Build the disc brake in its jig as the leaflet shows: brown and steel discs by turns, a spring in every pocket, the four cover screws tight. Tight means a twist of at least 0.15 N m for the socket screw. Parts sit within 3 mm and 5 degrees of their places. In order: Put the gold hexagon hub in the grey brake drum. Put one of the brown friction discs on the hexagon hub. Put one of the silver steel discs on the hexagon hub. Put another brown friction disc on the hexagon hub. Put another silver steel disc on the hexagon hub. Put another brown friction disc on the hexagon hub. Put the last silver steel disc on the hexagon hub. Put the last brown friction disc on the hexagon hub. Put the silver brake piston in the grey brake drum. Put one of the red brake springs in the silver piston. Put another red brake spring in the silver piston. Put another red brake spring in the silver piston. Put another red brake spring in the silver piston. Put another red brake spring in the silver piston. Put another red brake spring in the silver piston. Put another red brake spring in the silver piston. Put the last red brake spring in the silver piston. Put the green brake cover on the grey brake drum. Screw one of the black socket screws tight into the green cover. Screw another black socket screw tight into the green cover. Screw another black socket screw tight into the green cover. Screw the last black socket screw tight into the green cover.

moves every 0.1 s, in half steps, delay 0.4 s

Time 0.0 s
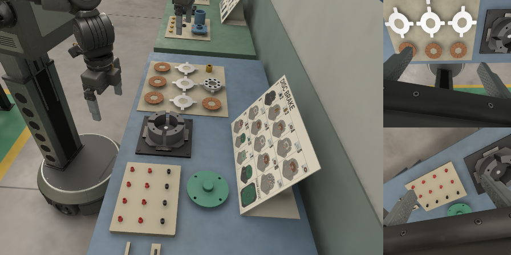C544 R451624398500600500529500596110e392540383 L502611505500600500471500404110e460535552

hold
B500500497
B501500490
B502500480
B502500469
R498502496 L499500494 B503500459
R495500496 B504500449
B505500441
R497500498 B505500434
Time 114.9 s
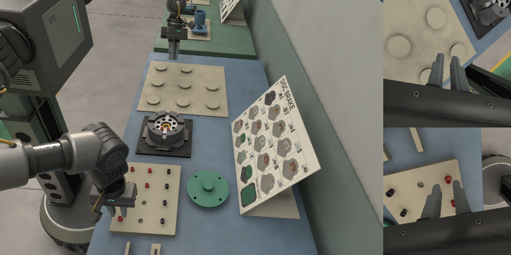C544 R461679344500600500400500505020e420583308 L492648508498590456425469441012e466576592

R499520502
R497510500e497514498
R500502500
hold
hold
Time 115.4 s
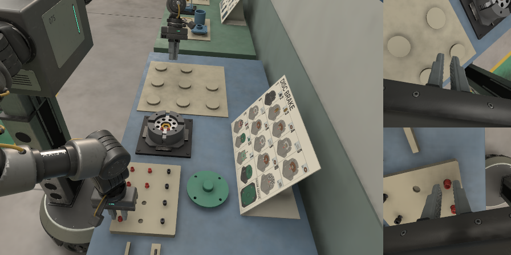C544 R461685345499600500400499505020e422585309 L492648507498590456425470441012e466576592

R500500500500500500489
hold
hold
hold
hold
R500500500500500500497
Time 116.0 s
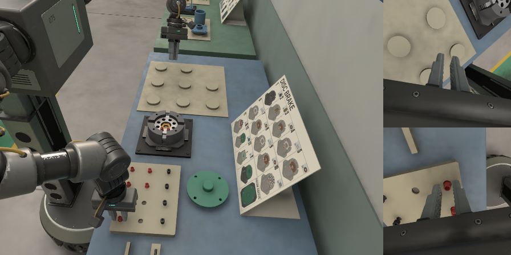C544 R461686345500600500400500505020e422587309 L492648507498590456425470441012e466575592

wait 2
R500474500500500500496
R500444503
R502414507
R505404516500500500500
R517418543e527454514
R529448573e567448534
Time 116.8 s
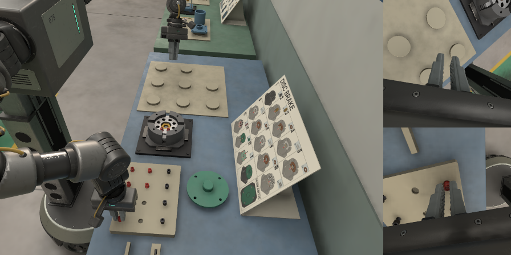C544 R460685345500600500400500505010e421587309 L492648507498590456425469441012e466575592

R539476596e598450556
R546492604
R545498608
R542500606
R542500606
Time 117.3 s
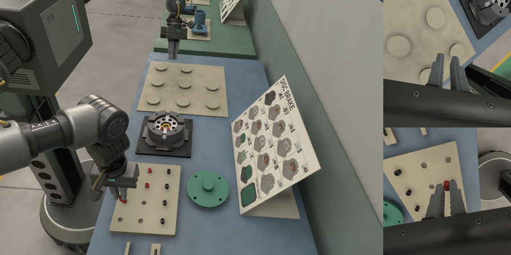C544 R463665352500600500400500505010e425576311 L492648507498590456425470441012e466575592

R544500607
R542500609e580492590
R544500607e572490593
R542498606
R544498607
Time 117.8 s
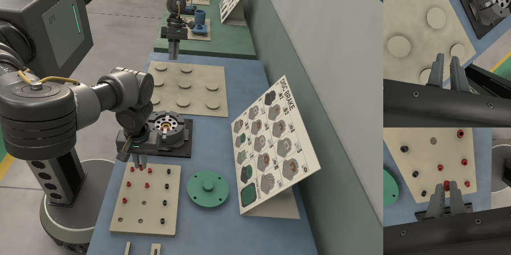C544 R474665379500600500400500505010e450571329 L492648507498590456425470441012e466576592

R540500605
R543500604
R542500603
R539502596e531502594
R529510573e521504574
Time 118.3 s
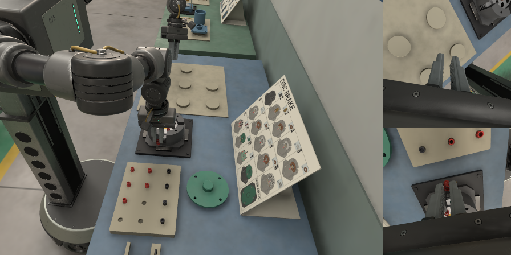C544 R485664406500600500400500505010e468570353 L492648508498590456425470441012e466576592

R519518545
R508518519
R504512505
hold
R498502499
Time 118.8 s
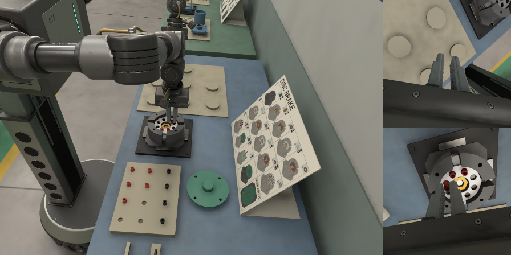C544 R495665430499600500400499505010e477572377 L492648508498590456425470441012e466575592

hold
hold
hold
R501510498
R500520500
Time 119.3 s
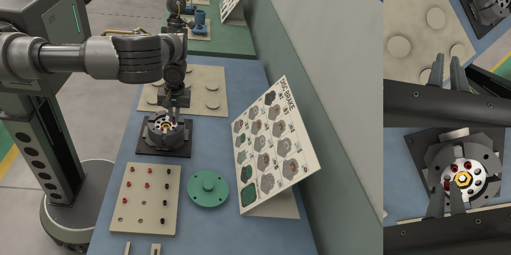C544 R496668432500600500400500505010e478574380 L492648507498590456425470441012e466575592

R498524499
R500518500
R500516500
R500512500
hold
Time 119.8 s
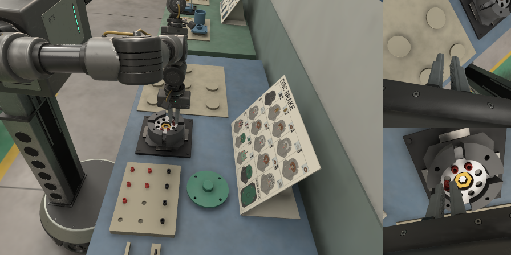C544 R496670432500600500400500505010e478575380 L492648508498590456425470441012e466575592

R500502500
hold
hold
hold
R500500500500500500510
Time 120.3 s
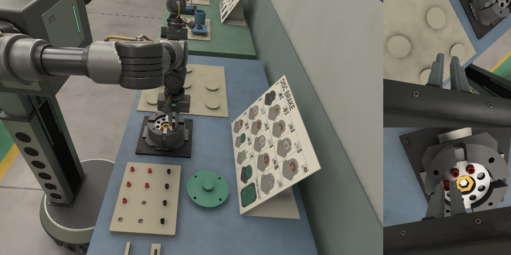C544 R496674432500600500400500505010e479578380 L492648508498590456425470441012e466575592

hold
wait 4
R496480495
R494466485
R481470460
R465490430
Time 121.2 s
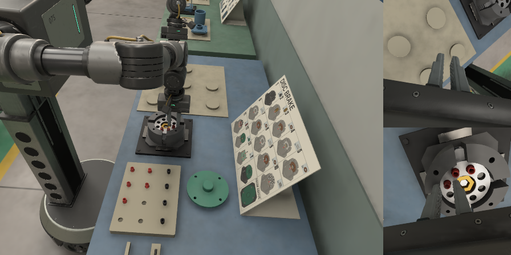C544 R496674432500600500400500505020e479578380 L492648508498590456425469441012e466575592

R455498407e471488407
R450500395
R448500394
R448500397
R450500395
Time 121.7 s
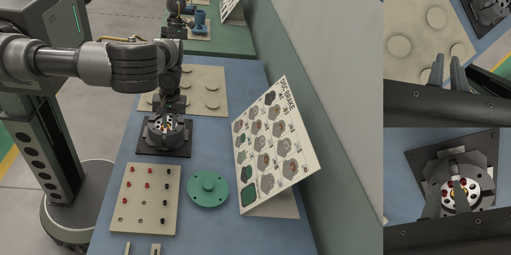C544 R491669423500600500400500505020e477575372 L492648508498590456425469441012e466576592

R448500394
R448500394e428496407
R448500394
R448500394
R448502397
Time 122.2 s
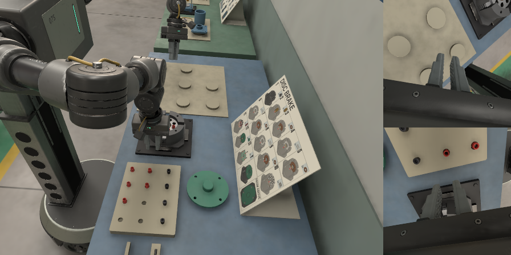C544 R479669396500600500400500505020e465574346 L492648508498590456425469441012e466576592

R452510402
R458524414
R471542442
R486552469e479526484
R497538490
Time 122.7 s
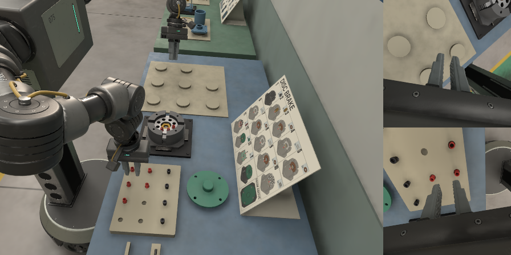C544 R466669370500600500400500505020e444575323 L492648508498590456425469441012e466575592

R501520498
hold
hold
hold
hold
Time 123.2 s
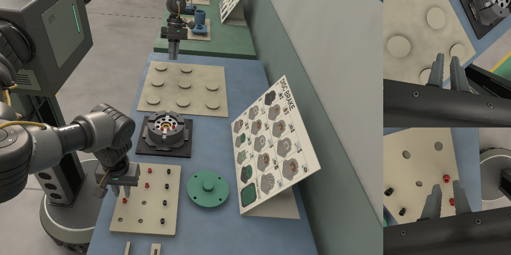C544 R461679359500600500400500505020e432581314 L492648507498590456425469441012e466575592

hold
R499514502
R499528502
R500534500
R501530498
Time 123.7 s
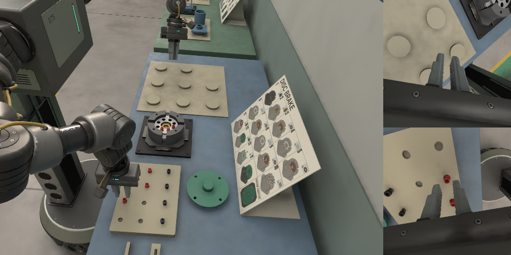C544 R461679359500600500400500505020e433581314 L492648507498590456425470441012e466575592

R501520498
hold
R500502503
R499500502
R500500500500500500488
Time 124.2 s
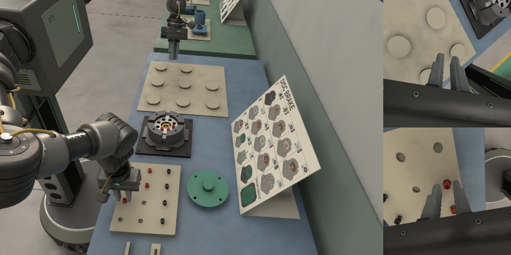C544 R461685359500600500400500505020e434585315 L492648507498590456425470441012e466575592

hold
hold
hold
hold
hold
